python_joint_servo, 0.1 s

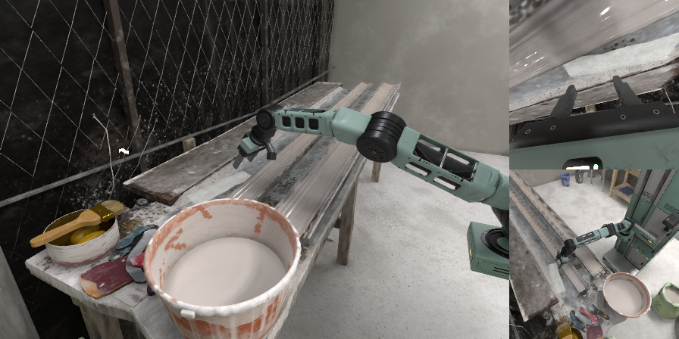R joints -11 61 -39 41 34 50 -1, 1029 -165 94, 56 -13 -82, 22 97 0, 68. Torso joints 450. Camera 484 782 562, 42 -80 -42, -89 -46 -3
arm.servo_j([-0.191, 1.069, -0.673, 0.721, 0.589, 0.866, -0.011])
arm.gripper.move(0.068)
torso.move(0.450)

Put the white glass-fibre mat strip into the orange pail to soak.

arm.servo_j([-0.186, 1.096, -0.671, 0.711, 0.592, 0.825, -0.009])
